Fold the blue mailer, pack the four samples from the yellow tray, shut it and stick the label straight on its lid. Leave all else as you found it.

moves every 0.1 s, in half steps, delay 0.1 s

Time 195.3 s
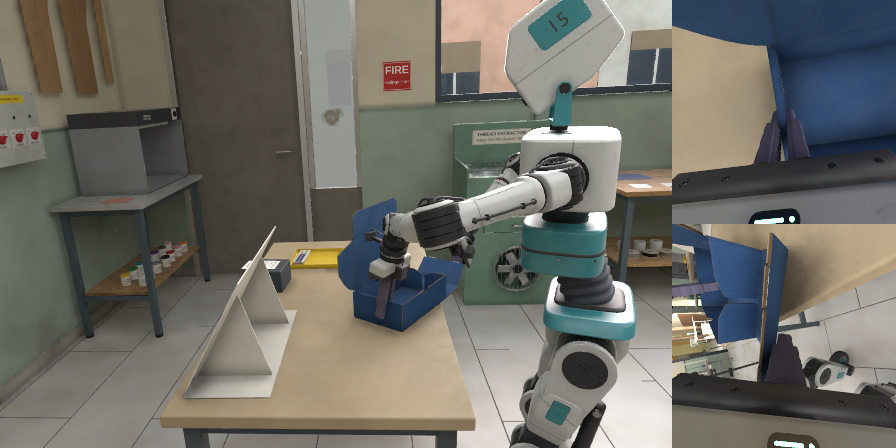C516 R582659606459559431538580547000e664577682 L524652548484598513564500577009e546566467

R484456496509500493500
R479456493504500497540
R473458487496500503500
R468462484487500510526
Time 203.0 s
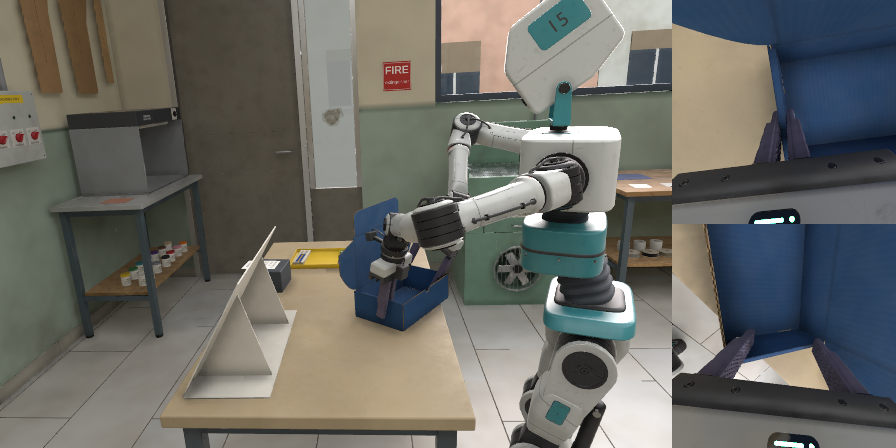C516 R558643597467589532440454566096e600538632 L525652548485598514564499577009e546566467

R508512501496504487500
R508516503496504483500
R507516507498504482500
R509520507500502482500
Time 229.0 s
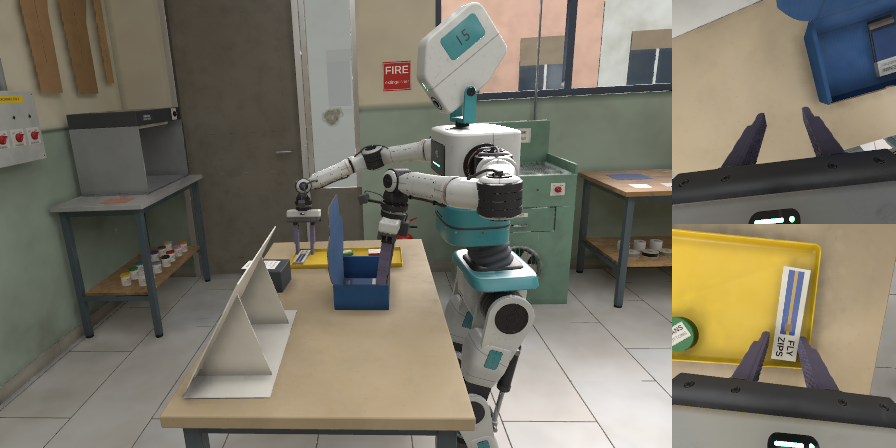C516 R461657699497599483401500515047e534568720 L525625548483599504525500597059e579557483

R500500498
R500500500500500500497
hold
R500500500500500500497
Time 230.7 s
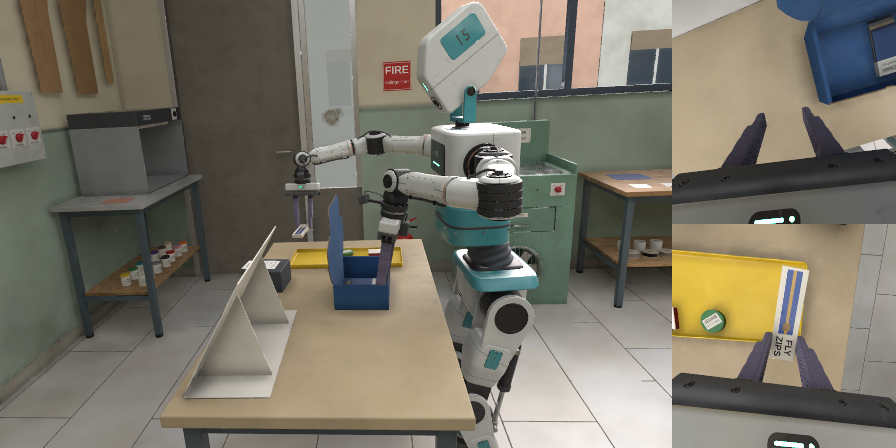C516 R461631702497598483401500515039e537555726 L525625548483599504525500597059e579557483

R500500500500500500497
R515500492500506500497
R543498479502516500497
R573496467502528498500
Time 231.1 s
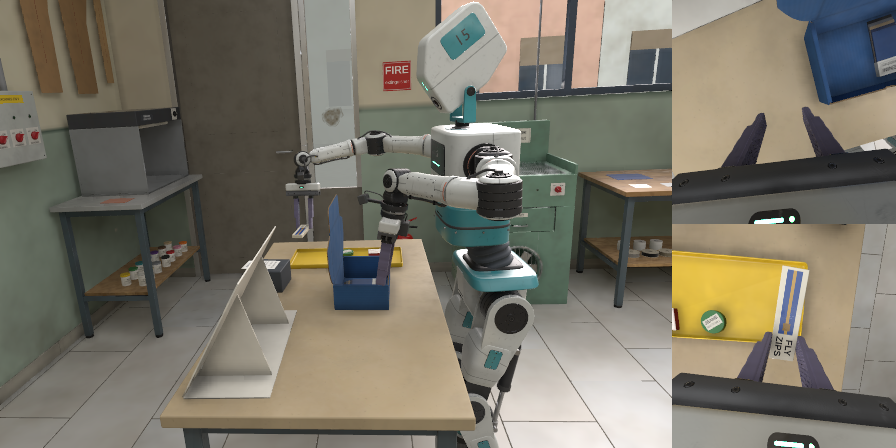C516 R463632702497599483401500517039e538555727 L525625548483599504525500597059e579557483

R598496458502536496500
R610498455500538496500
R618498454500540496500e563482548
R622498455500542496500
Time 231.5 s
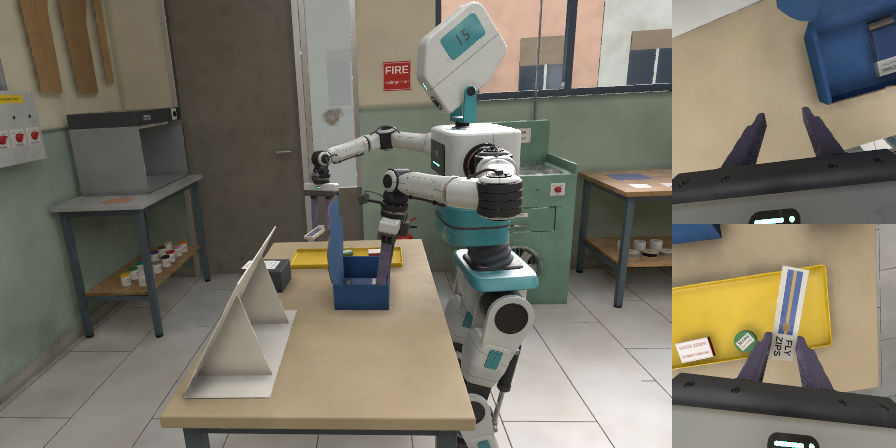C516 R482631693494599487409500541039e550551739 L525625548483599504525500597059e579557483

R623496451502542496500
R620496444502544498500
R615498435500546498500
R604498422500548498500
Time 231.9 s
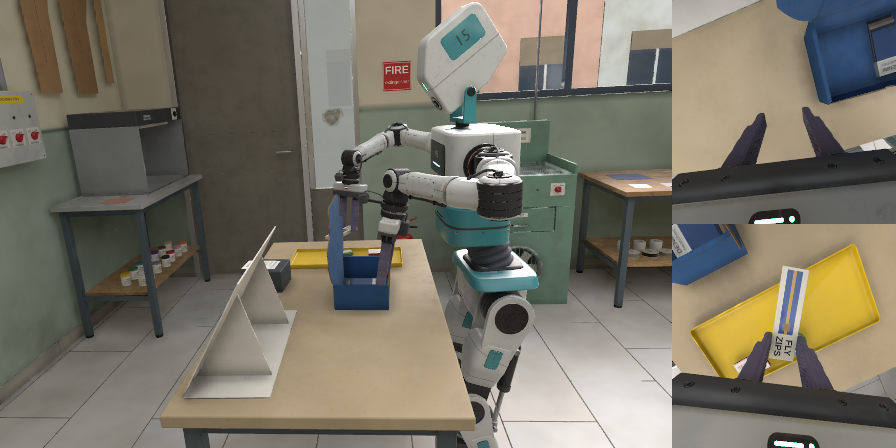C516 R508630682490599491426499568039e561550746 L525625548483599504525500597059e579558483

R590496406500550498500e441480458
R569496394500552500500
R547498383500552500500
R527498374498550500500
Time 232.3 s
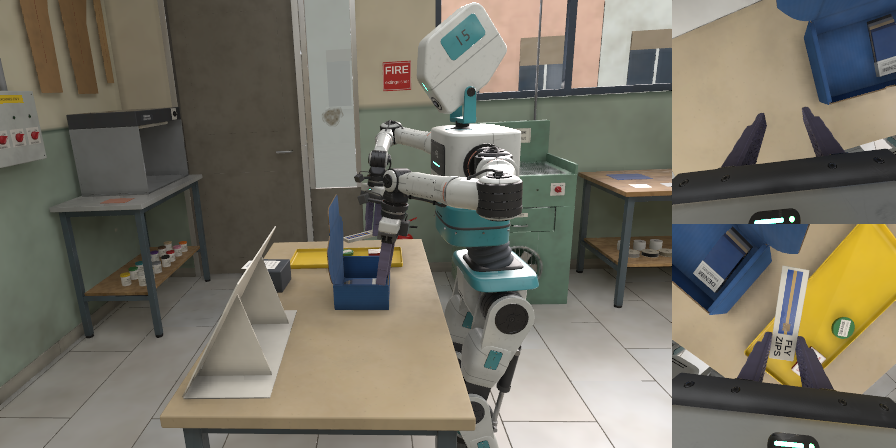C516 R527629663487599495456498590039e550546738 L525625548483599504525500597059e579558483

R510498370498546502500
R498498369496544503500e422496347
R488496368495542505500e444494352
R484508383498536504500
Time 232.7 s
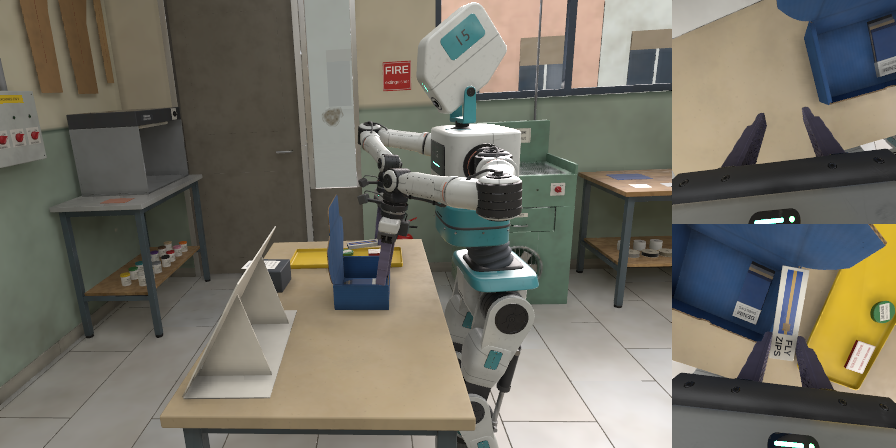C516 R530629635485599500489498599039e527545707 L525625548483599504525500597059e579557483

R482534415498526504497
R484560452496516503497
R490578481498506502497
R494582497498502500497
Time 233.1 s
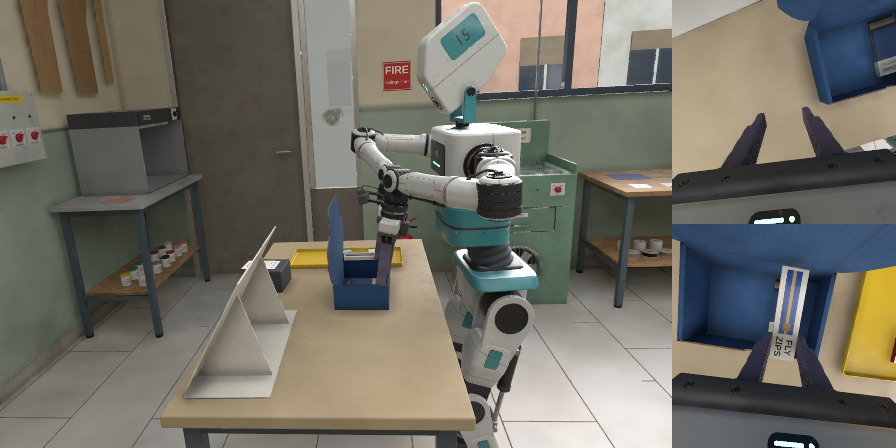C516 R527636616483599502510499599039e522549685 L525625548483599504525500597059e579557483

R494572501498500500497
R494556503500500502497
R494538501500498502497
R496522501500500500513
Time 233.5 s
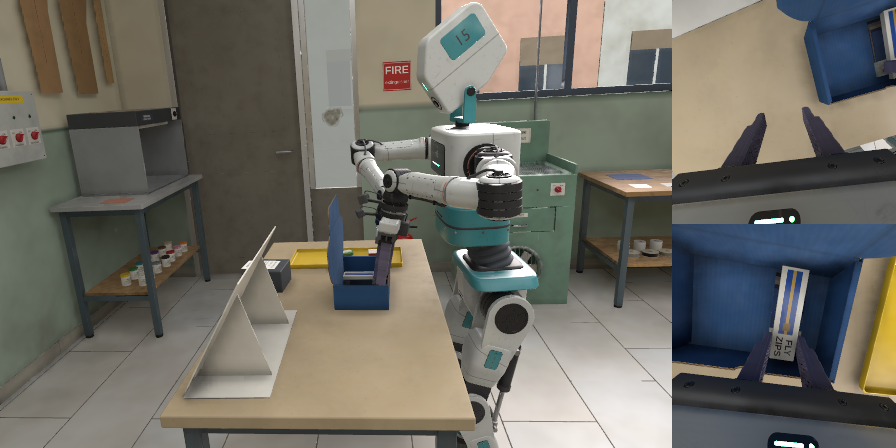C516 R526651616483599502511500599039e521559683 L525625548483599504525500597059e579557483

R498508502500500500500e500500500
Re500496498
hold
R500502500
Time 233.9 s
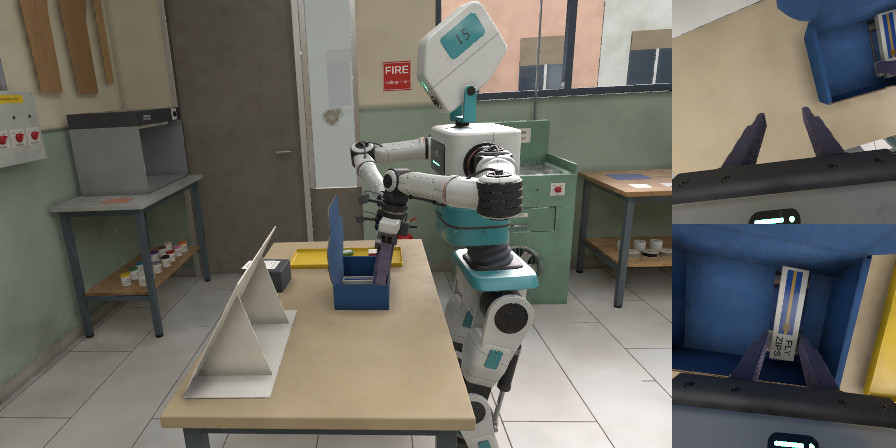C516 R525654616483598502510500599052e521560682 L525625548483599504525500597059e579557483

hold
R502492500
R504476499
R506454499
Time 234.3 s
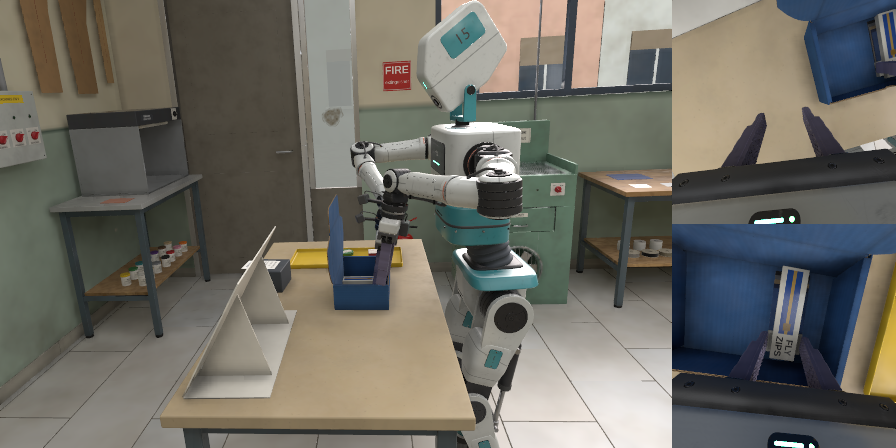C516 R525654616483598502510500599052e521560682 L525625548484599504525500597059e579557483

R508428499
R506410499e503444508
R506404499e505440511
R507422521500488498540e510450535
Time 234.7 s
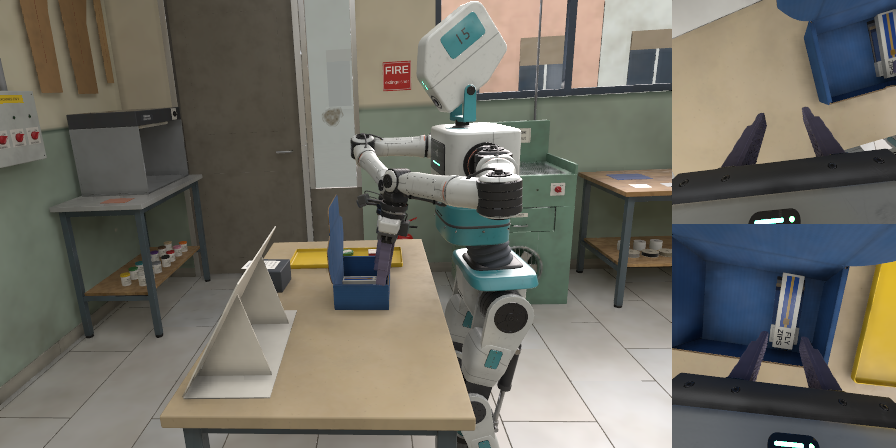C516 R527639615482598502511500599052e521551684 L525625548483599504525500597059e579557483

R505464573503458494540
R508500618503434492540
R508512634501424494532
R510514630501422494500
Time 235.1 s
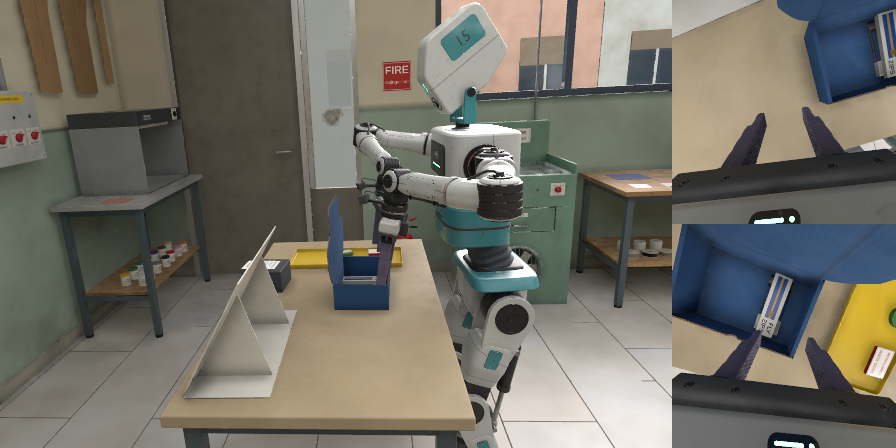C516 R528630629485599498483499599084e526545703 L525625548483599505525500597059e579558483

R511514628502424496500e597508649
R509512626500426498500e615508631
R509510620500428498500
R508510616500430500500
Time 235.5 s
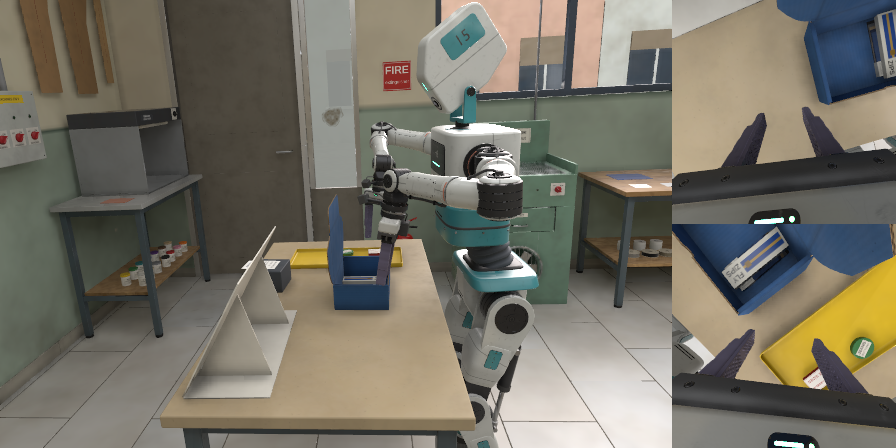C516 R530632657491599491432501574094e547548736 L525625548483599505525500597059e579557483

R506510614498434502500
R508510614498436502500
R507510606498438502500
R505508591498444502500
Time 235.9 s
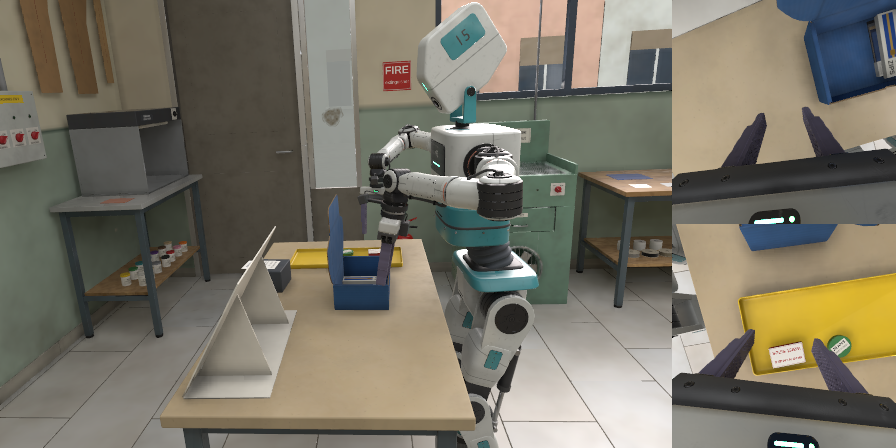C516 R532634682496599485405501532094e577554753 L525625548483599505525500597059e579557483

R504506565498462502500
R503504529500482502500
R501502506
hold
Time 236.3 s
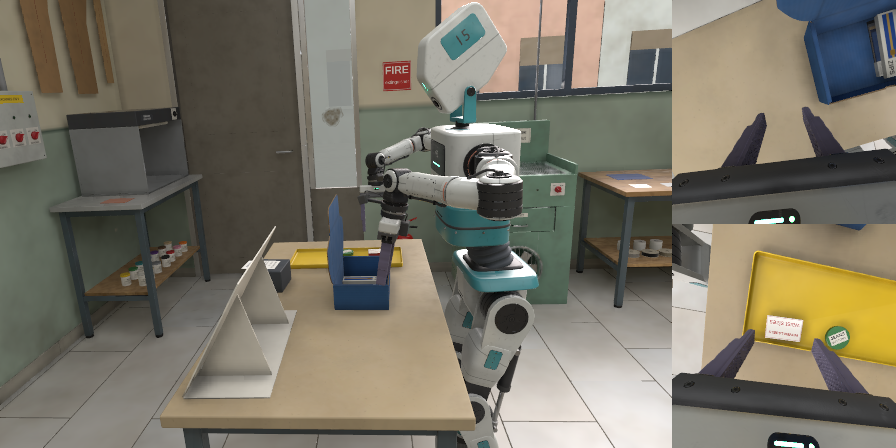C516 R533636696499598482400500504094e591557756 L525625548483599504525500597059e579557483

hold
R499522494
R499546488
R498564484
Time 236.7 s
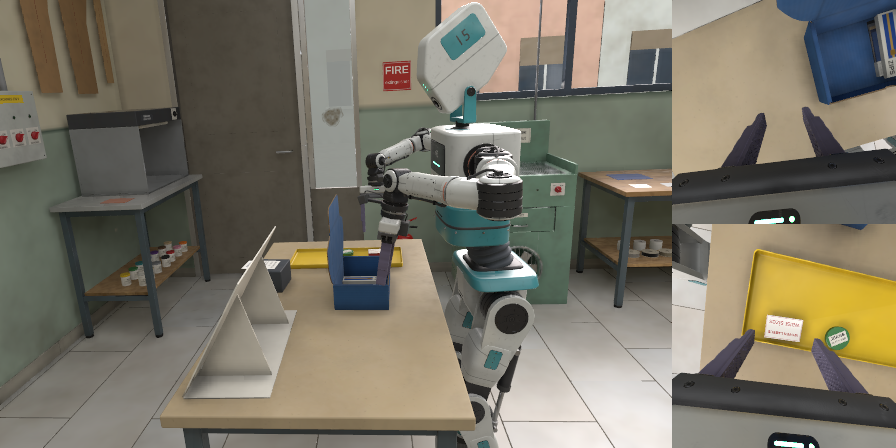C516 R533636696499598482400500503094e589557756 L525625548483599504525500597059e579557483

R498570484
R499560490
R500546496e474500497
R500534498e484498496
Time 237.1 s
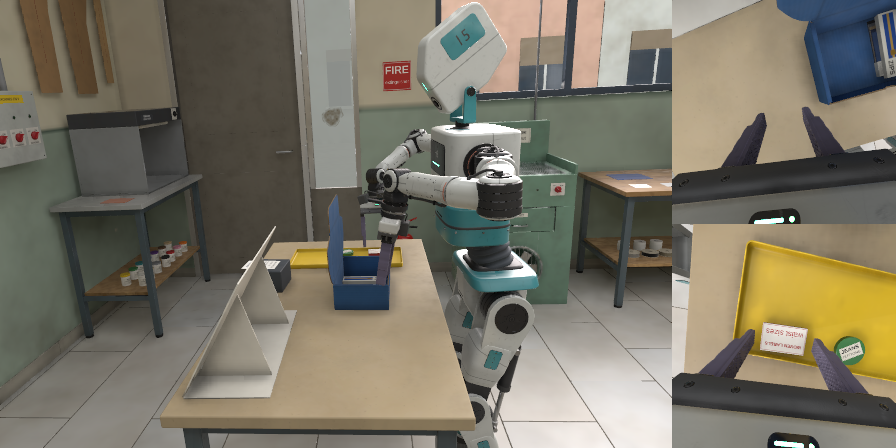C516 R533651692500598483400500503094e582558755 L525625548483599504525500597059e579557483

R500522500e490502497
R502512500e498506498
R500504500
hold
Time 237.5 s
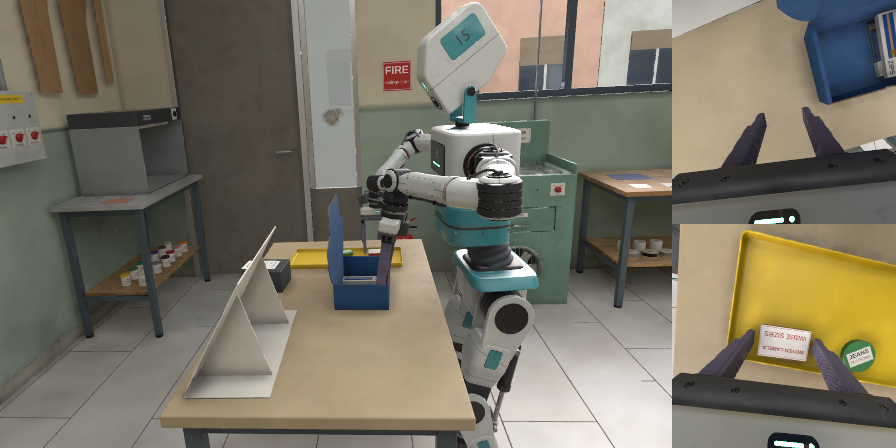C516 R533657692499598483400500503094e580558754 L525625548483599504525500597059e579557483

R498500500500500500497
R500500500500500500497
hold
hold
